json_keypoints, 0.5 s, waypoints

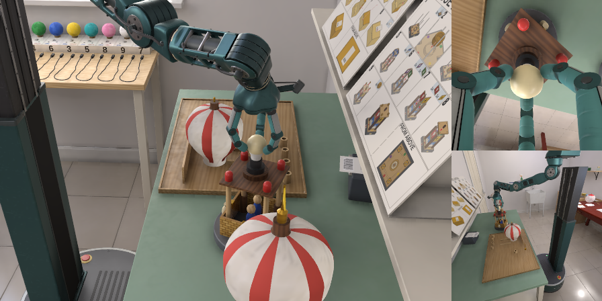R 549 -310 266, 4 3 -100, -23 -97 -4, 40, tips 0 -28 153, 25 14 153, -24 14 153. Base. Camera 504 -1227 838, -2 84 -54, 100 3 1
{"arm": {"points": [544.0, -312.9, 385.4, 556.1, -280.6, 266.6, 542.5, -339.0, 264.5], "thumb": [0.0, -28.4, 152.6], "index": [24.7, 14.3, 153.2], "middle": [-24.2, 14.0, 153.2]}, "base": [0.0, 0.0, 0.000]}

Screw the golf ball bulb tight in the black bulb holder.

{"arm": {"points": [543.9, -313.5, 382.3, 555.4, -290.5, 263.2, 543.1, -330.8, 261.7], "thumb": [0.0, -7.3, 144.0], "index": [-1.3, -0.8, 138.4], "middle": [0.1, -0.5, 139.2]}}
